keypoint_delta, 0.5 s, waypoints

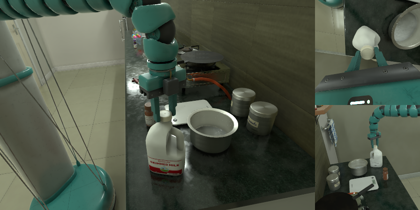R 1 283 420, 0 100 0, 85 0 52, 40. Camera 485, -3 52 86, 100 7 0

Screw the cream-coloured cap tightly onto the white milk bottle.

R501503500503499503495500498
